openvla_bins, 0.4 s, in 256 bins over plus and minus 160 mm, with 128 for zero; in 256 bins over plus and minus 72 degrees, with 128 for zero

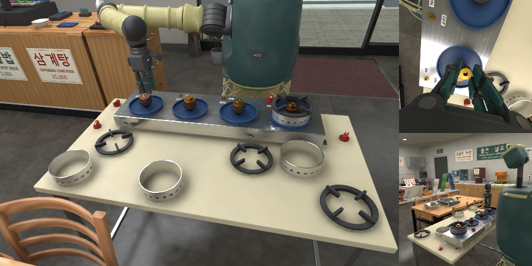R -215 -187 1040, 6 78 62, -25 62 -75, 25. Base. Camera 665, -6 -78 -62

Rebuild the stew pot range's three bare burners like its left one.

127 126 129 128 127 127 1 128 128 128
